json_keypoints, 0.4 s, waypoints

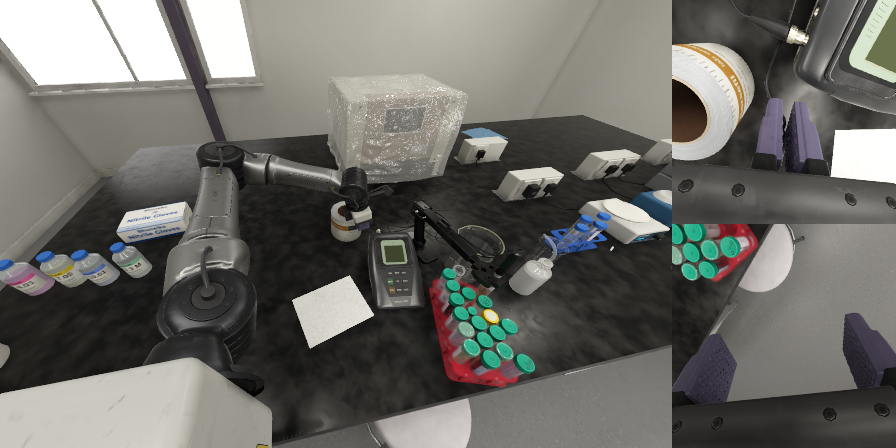R 621 8 336, 0 15 -99, 73 -67 -11, 94. L 356 578 133, 25 9 -96, 4 -100 -9, 7. Camera 175 80 643, 13 70 -70, 98 -18 0
{"right": {"points": [621.3, -10.7, 454.7, 578.9, 45.9, 342.3, 662.6, -30.4, 330.0]}, "left": {"points": [326.2, 567.0, 248.7, 356.3, 564.5, 131.8, 355.2, 591.8, 134.1]}}

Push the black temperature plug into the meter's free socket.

{"right": {"points": [621.4, -10.7, 454.9, 578.9, 46.0, 342.5, 662.7, -30.3, 330.1]}, "left": {"points": [369.5, 575.6, 256.8, 394.9, 593.0, 140.4, 384.0, 610.0, 142.3]}}
